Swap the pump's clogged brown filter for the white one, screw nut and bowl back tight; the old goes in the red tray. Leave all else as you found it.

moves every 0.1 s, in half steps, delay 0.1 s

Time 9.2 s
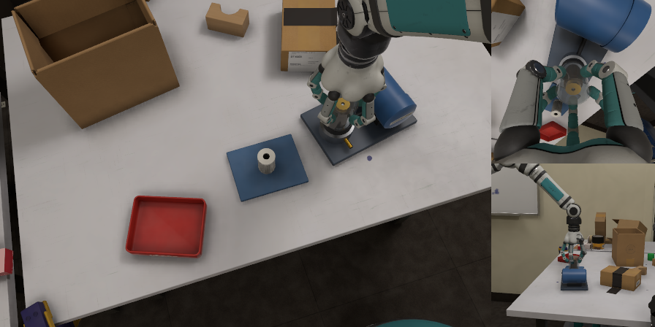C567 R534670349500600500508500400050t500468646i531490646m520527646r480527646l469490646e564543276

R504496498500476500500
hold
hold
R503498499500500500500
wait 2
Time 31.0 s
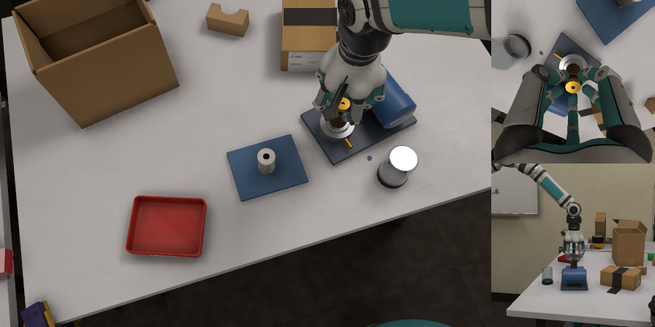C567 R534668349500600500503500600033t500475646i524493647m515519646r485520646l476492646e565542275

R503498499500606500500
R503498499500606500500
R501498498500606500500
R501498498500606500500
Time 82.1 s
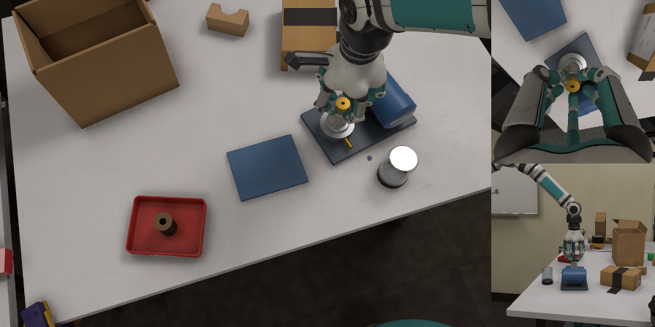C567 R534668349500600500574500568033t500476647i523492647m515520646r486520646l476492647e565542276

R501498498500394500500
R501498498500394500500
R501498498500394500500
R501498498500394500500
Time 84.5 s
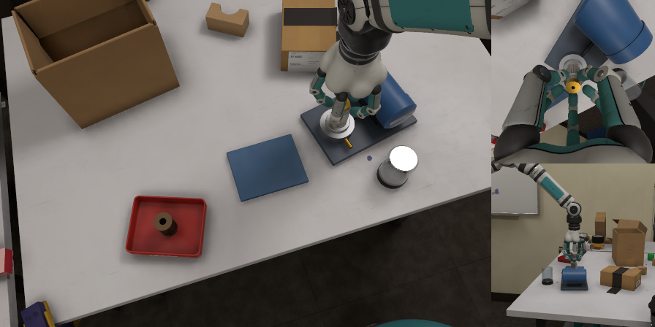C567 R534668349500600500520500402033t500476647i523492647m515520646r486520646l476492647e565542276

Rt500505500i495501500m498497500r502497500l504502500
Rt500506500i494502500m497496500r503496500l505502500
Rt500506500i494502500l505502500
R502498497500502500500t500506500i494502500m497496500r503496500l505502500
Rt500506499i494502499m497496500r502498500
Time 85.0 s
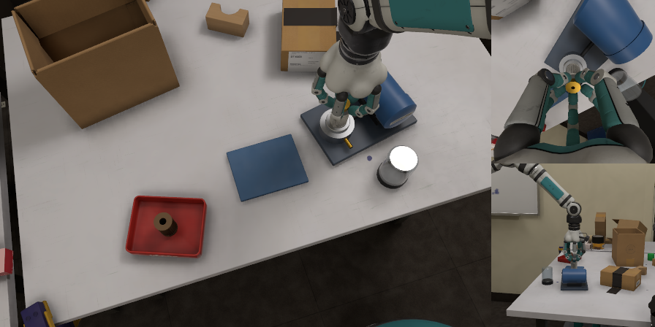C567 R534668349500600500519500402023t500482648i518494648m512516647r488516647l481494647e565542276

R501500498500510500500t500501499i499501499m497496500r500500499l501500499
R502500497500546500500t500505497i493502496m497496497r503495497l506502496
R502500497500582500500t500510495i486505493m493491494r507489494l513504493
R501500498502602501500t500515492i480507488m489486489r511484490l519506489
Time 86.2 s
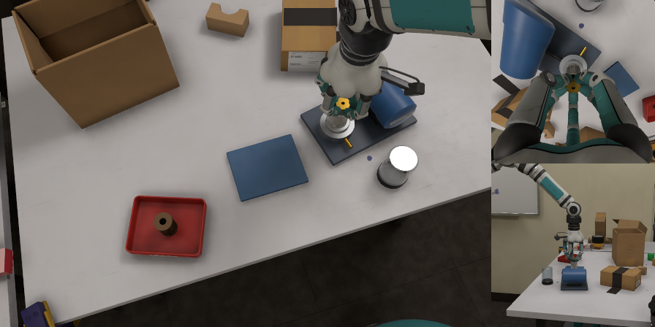C567 R534669349500600500401500511019t500484647i516495647m511514646r489515646l483494646e565542275

R502498501502606501500
R501498503500606500500
R501498503500606500500
R502498501502606501500i480505488l517507490
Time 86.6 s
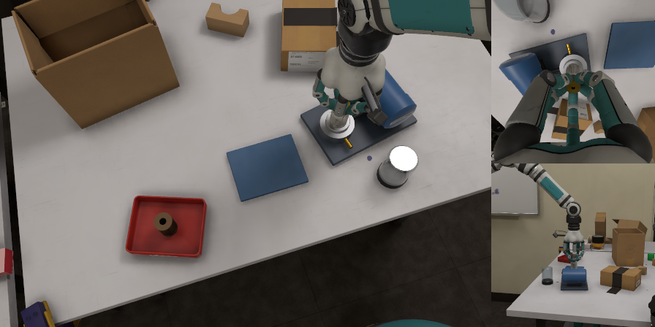C567 R534669349501600500437501578019t500484647i516495647m511514646r489515646l483494646e564542276

R502498501502606501500
R503498502502608501500
R503498502500608500500
R503498502500606500500
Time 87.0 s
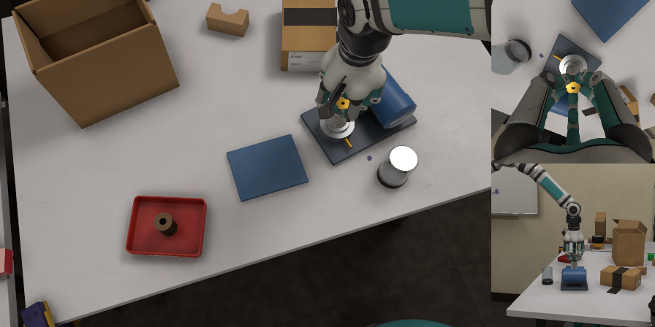C567 R533669349500600500511500599019t500484647i516495647m511514646r489515646l483494647e564542276

R503498502502606501500
R504498501502606501500i480505488m487487489
R506498502500606500500
R506498502500606500500
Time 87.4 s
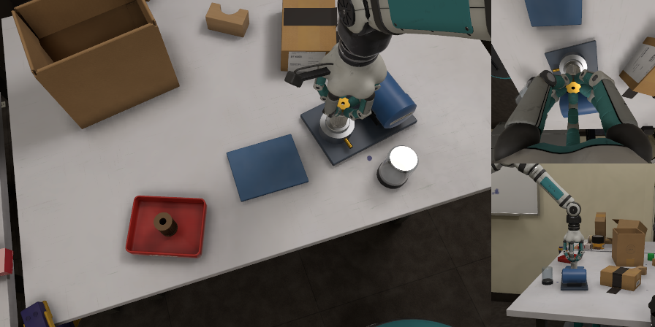C567 R533669349500600500578500563019t500484647i516495647m511514646r489515646l483494647e564542276

R504498501500606500500
R506498499500606500500
R506498499500606500500
R506498499501606498500
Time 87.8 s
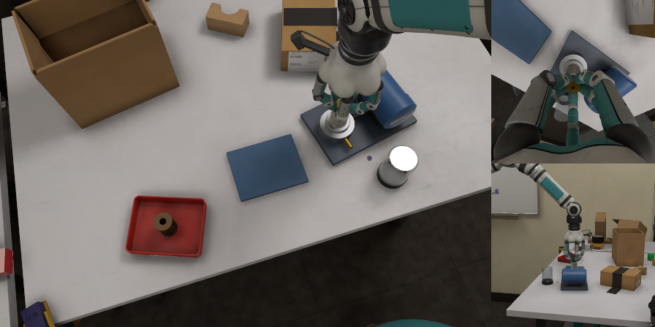C567 R533669349500600500600500490019t500484647i516495647m511514646r489515646l483494647e565542276

R506498499501606498500
R504498498500606500500
R504498498500600500500
R504498498500564500500
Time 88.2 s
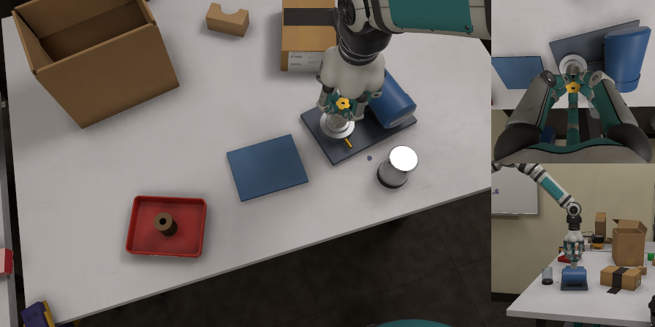C567 R534669350500600500565500424019t500484647i516495647m511514646r489515646l483494647e565542276

hold
R504498498500504500500
hold
hold
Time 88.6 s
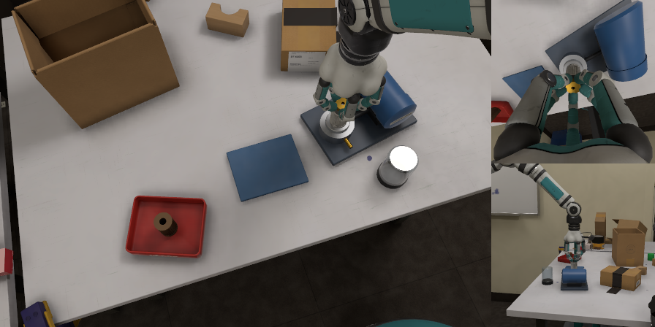C567 R534669350500600500556500417019t500484647i516495647m511514646r489515646l483494647e565542276

R504498498500498500500t500511495i485503492m490490493r508488493l513506493
Rt500504498i495501498m496497498r503496498l505502498
R502498497500496500500t500499500i501500500m500501500r500501500l499500500
hold
Rt500500499m500500499r500501499
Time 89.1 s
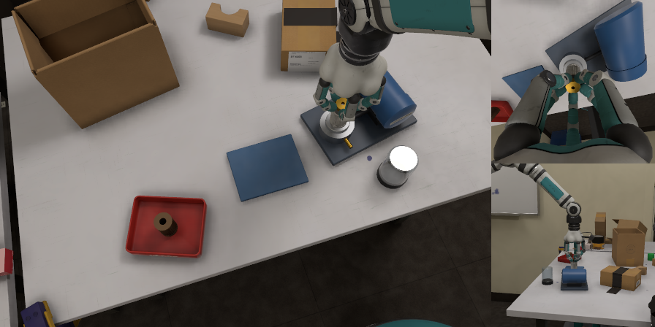C567 R534668349500600500558500418022t500482648i518494648m512516647r488516647l481493647e565542276

R504498498500492500500t500500499i500500499m500501499r499501499l500500499
R504498498500456500500t500498499i502499499m502502499r498502499l497499499
R503498499500416500500t500493499i507498499m504506500r496505500l494499499
R501498498500396500500t500492499i507497499m503505501r497504501l493499500
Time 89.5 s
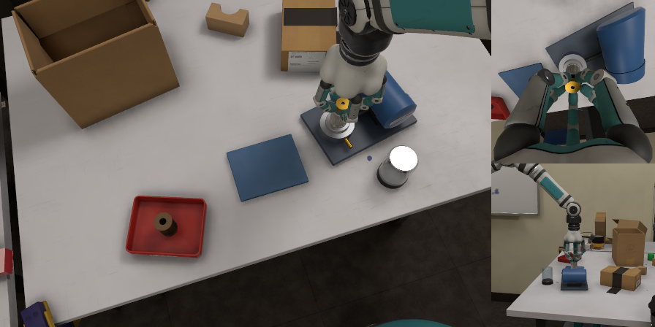C567 R534669349500600500574500433026t500480647i519494647m513517646r487518646l480492646e565542276

R501498498500394500500t500495500i504499500m501503501r499502501l497500500
R501498498500394500500t500499500i501500500m500500501l500500501
R503498499500394500500t500502500r501499500
R503498499500394500500i499500500
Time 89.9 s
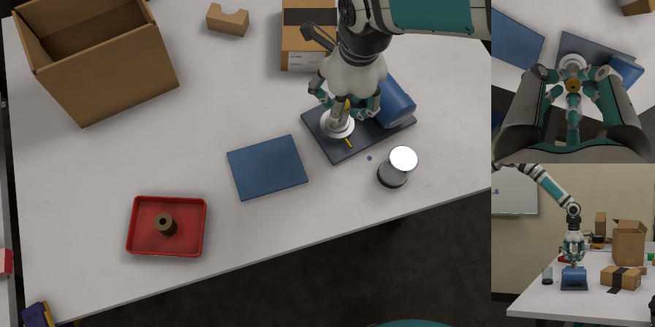C567 R534669349500600500600500505035t500474646i524492646m515521647r485521647l475492647e565542275

R503498499500394500500l501500500
R503498499500394500500
R501498498500394500500
R501498498500394500500
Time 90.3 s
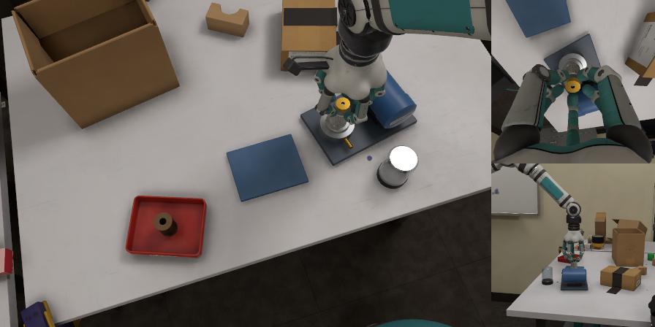C567 R534669349500600500568499574033t500476646i523492646m515520647r486520646l476492647e565542275

R501496498500394500500
R503496499500394500500
R503498499500394500500
R503498499498394499500
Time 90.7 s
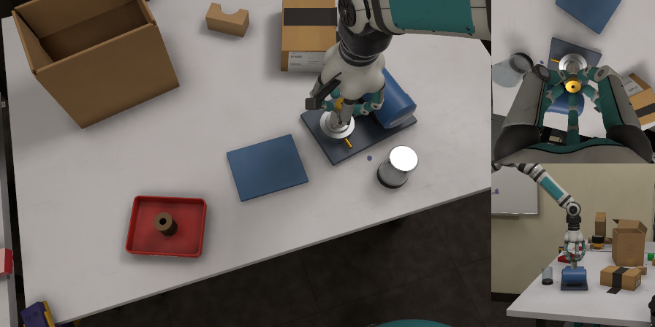C567 R534668349500600501496499600033t500476646i523492646m515520647r486520646l476492647e565542275

R503498499498394499500
R501498498500394500500
R501498498500394500500
R501498498500394500500
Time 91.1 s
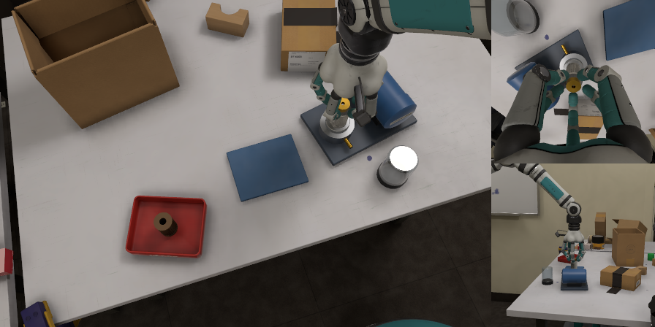C567 R534669349500600500427500568033t500476646i523492646m515520647r486520646l476492647e565542275

R501498498500394500500
R503498499500396500500
R503498499500394500500
R503498499500394500500
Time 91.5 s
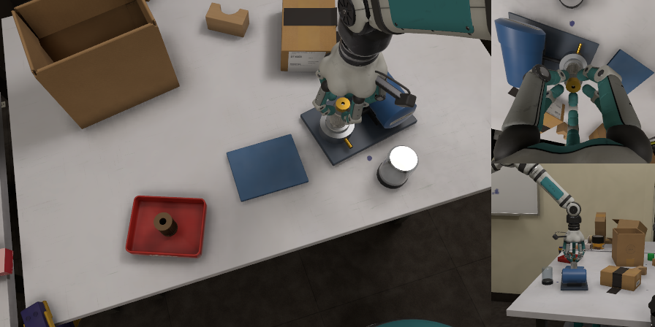C567 R534668349500600500400500497033t500476646i523492646m515520647r486520646l476492647e565542276

R501498498500394500500
R501498498500394500500
R501498498500394500500
R503498499500394500500
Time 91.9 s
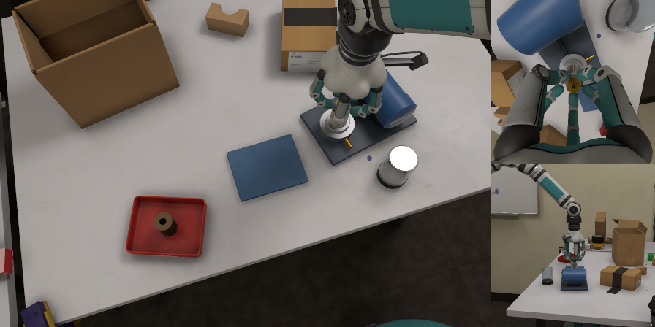C567 R534669349500600500431500427033t500476646i523492646m515520647r486520646l476492647e564542276

R503498499500394500500
R504498498500394500500
R502498497500402500500
R501498498500438500500
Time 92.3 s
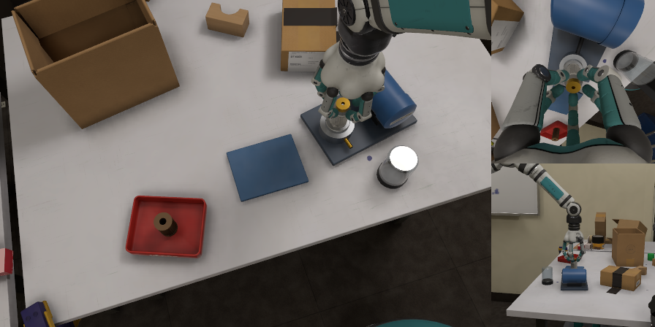C567 R534669349500600500502500400033t500476646i523492646m515520647r486520646l476492647e565542275

R501498498500476500500
R503498499
hold
hold
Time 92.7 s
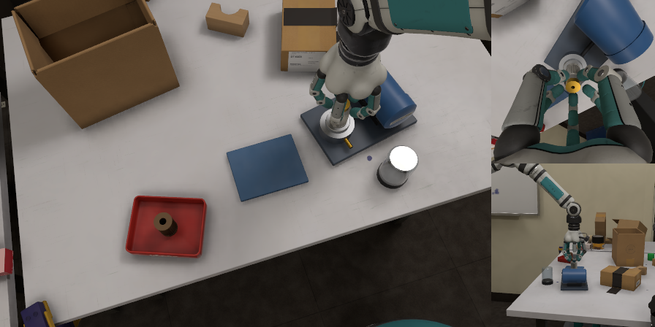C567 R534669349501600500521500402033t500476646i523492646m515520647r486520646l476492647e564542276

hold
Rt500503500i497501500m497497499r502497500l504502499
R501498498499502502500t500504500i496502500m496495499r503496500l506502499
Rt500504500i496502500m497496500r503496500l505502500
R503498499500502500500t500504500i495502500m498496500r503496500l504501500
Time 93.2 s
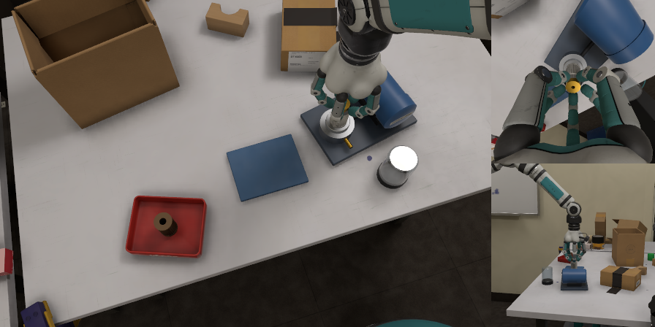C567 R534669349500600500520500402025t500479646i520494647m512516646r488517647l481494647e565542276

Rt500504500i495501500m497496500r503496500l505501500
R503498499502510501500t500505500i495501500m498498500r500500499l501500500
R503498499502546501500t500502499i496501498m498497498r503495498l504501498
R503500499500584500500t500507495i490504493m493491493r507489493l511504493
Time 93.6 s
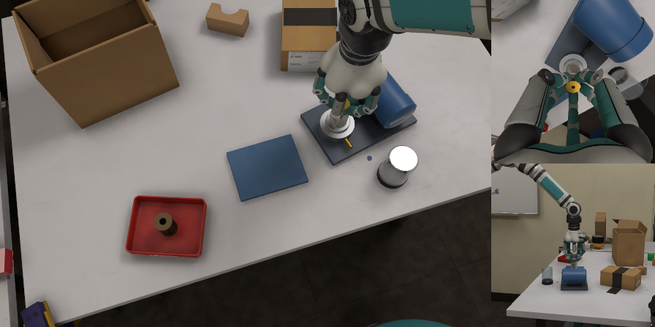C567 R534668349500600500505500400022t500482647i517494647m511515647r488517647l482495647e565542276

R501500498500602500500t500511493i484506489m489485489r512483489l518505489
R501498498500606500500t500512493i483506489r512483488l519505489
R503496499500606500500l518505490
R503496499500606500500i484507490r510484489
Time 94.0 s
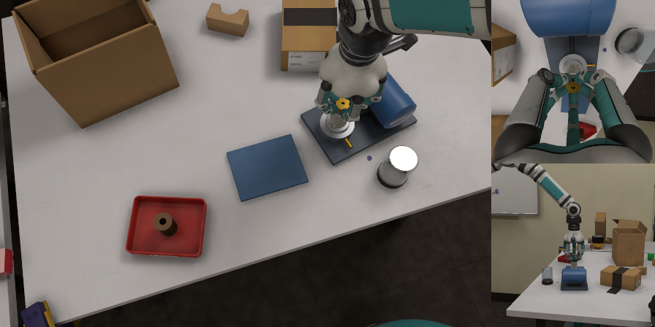C567 R534669349500600500435500424020t500483646i516494646m511514646r490516646l483495646e565542276

R503496499500606500500m489486490l517504490
R503496499500606500500i484508490
R503496499500606500500
R503496499500606500500
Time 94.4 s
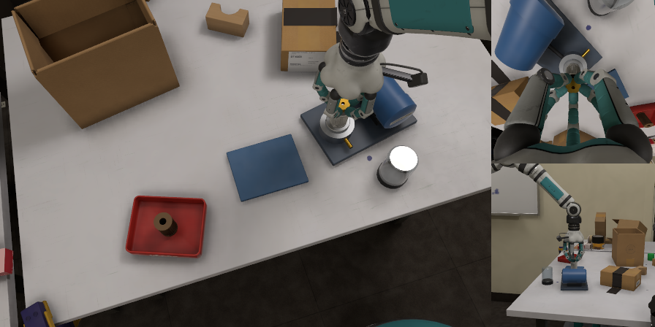C567 R534669349500600500400500492020t500483646i516494646m511514646r490515646l483495646e565542276

R503496499500606500500
R502496501500606500500
R502496501500606500500
R503496499500606500500
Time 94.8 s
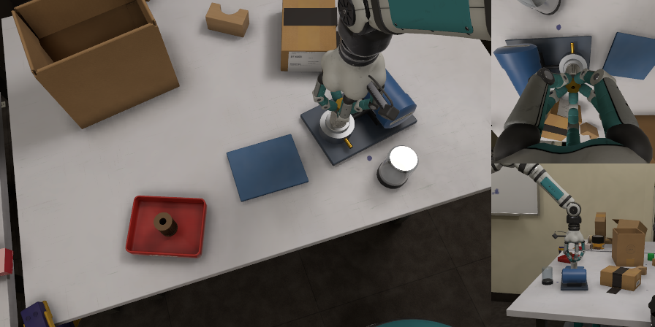C567 R534669349500600500424500564020t500483646i516494646m511514646r490515646l483495646e564542276

R503496499500606500500
R503496499500606500500i484509490m488487490r509483490l517503490
R503496499502606501500
R503496499502606501500
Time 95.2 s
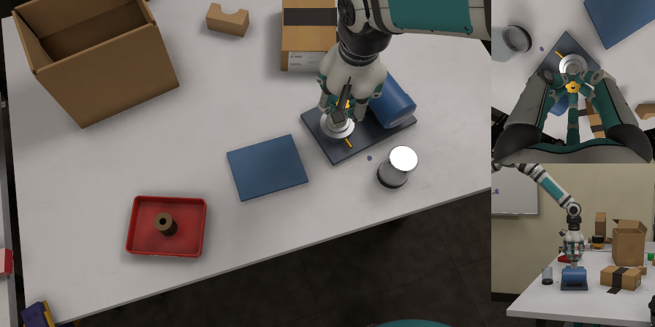C567 R534669349500600500491500600020t500483646i516495646m510514646r489515646l483494646e565542276

R503496499500606500500
R503498499500606500500
R503498499500606500500
R503496499500606500500m490486491r511484490l518505490
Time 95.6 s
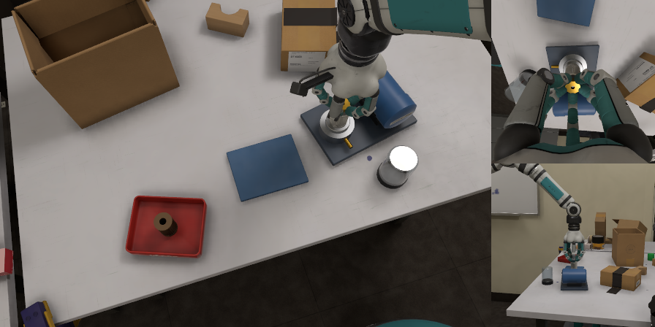C567 R534669349500600500564500577020t500483646i516495646m510514646r488515647l483494646e564542276

R503496499500606500500
R503496499500606500500
R503498499502606501500
R504498498502606501500
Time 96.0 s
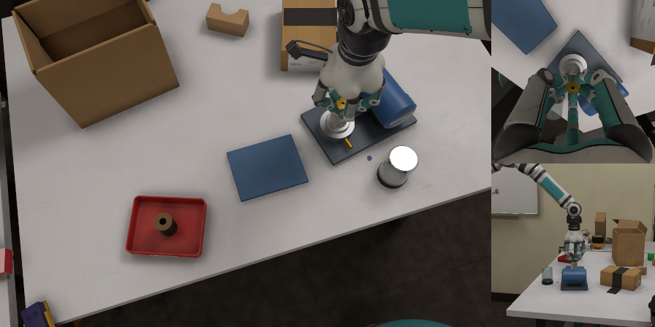C567 R534669349500600500600500510020t500483646i516495646m510514646r489515647l483494646e564542276

R504496498500606500500
R503498499500608500500
R503498499500608500500
R503496499502598501500
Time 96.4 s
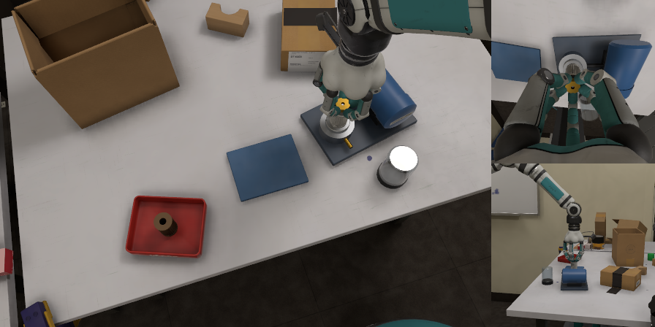C567 R534669349500600500577500436020t500482646i516495646m510514646r489515647l483494646e565542276

R503498499500562500500i485508491m490486490r512484489l518506489
R501498498500524500500
hold
hold
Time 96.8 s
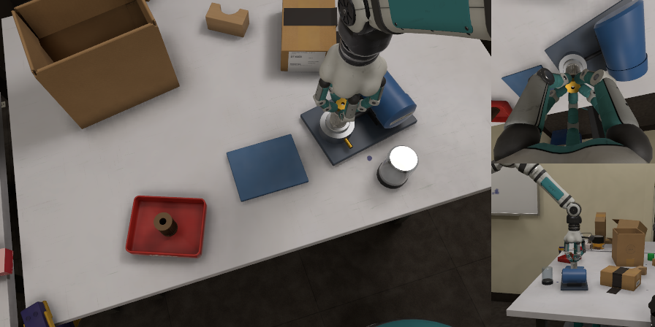C567 R534669349500600500556500417020t500483646i516495646m510514646r489515647l483495646e565542276

Rt500508496i488506493m492489493r509487492l514504493
R503496499500498500500t500503499i496502498m497496498r503496498l505501498
Rt500499500i501500500m500501500r500501500l499500500
R503498499502498501500
R501498498502498501500t500499499m500500499r500500499
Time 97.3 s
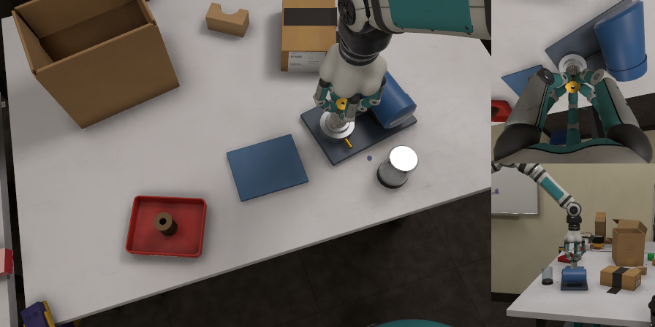C567 R534669349500600500557500418023t500481646i518494647m511516647r488517648l481494647e565542276

R501498498500490500500i501500499m501500499r500500499l500500499
R501498498500456500500t500497500i503499500m502502500r499502500l498499500
R503498499500420500500t500496500i504499500m503503500r498503500l496498500
R503498499500402500500i503499500m503503500l497499500
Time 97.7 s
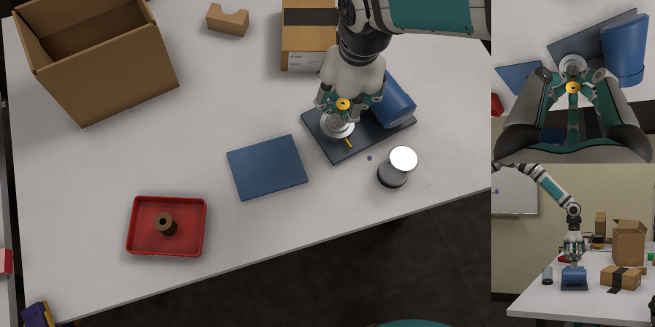C567 R534669349500600500580500440028t500478646i520494646m512518646r487518647l480493647e565542276

R504498498500398500500t500499500i502499500r498502500l498499500
R502498497500398500500t500499501r499501500l499500500
R501498498500398500500i501499500l499500500
R501498498500398500500
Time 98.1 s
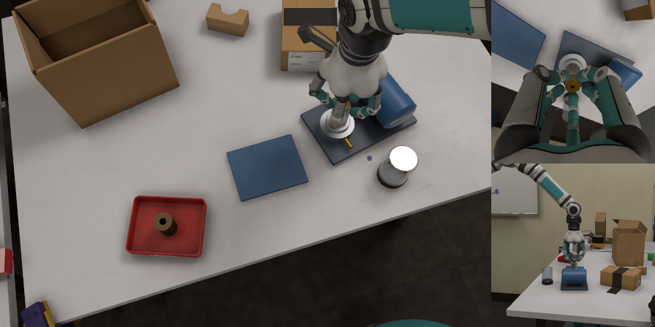C567 R534669349500600500599500510033t500476647i522493646m514520646r485520647l478493647e564542276

R503498499500398500500
R503498499500398500500
R503498499499398502500
R501498498499398502500
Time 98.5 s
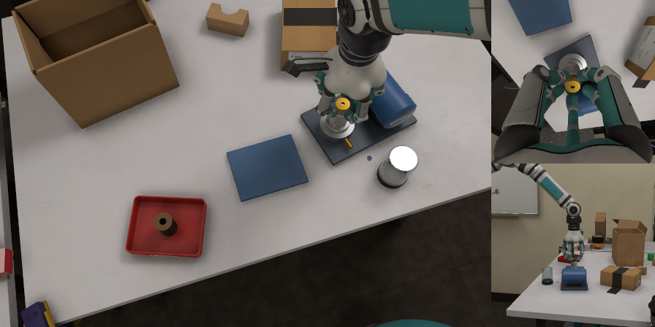C567 R534669349500600500566500576033t500476647i523492646m514520646r485520647l477493647e565542276

R501498498500398500500
R501498498500398500500
R503498499500404500500
R503498499500440500500
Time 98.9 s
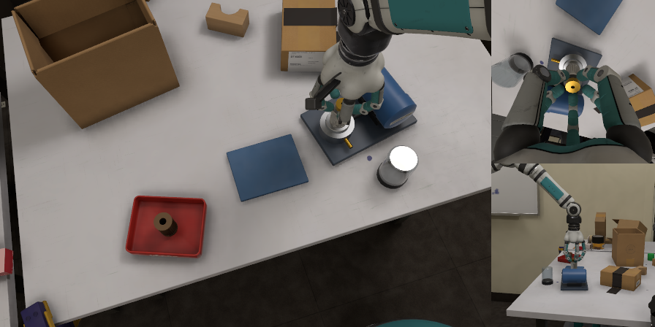C567 R534669349500600500498500600033t500476647i523492646m514520646r485520647l477493647e565542276

R501498498500478500500
R501498498
hold
Rt500502500i499501500m499499500r502498499l501500500
Rt500505500i496502500m497496500r503495499l505501500
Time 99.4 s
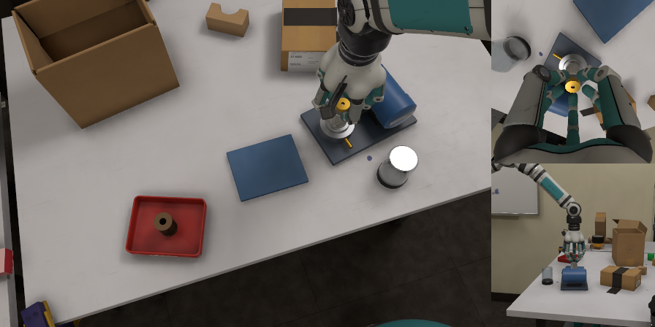C567 R534669349500600500488500599032t500476647i522492646m514520646r486520647l477493646e564542276

Rt500505500r503495500
R503498499500502500500t500505500i496501500m497496500r503496500l505502500
Rt500501500i496501500m497496500r503496500l505502500
R503498499500502500500i496501500m500499500r503496500l500501500
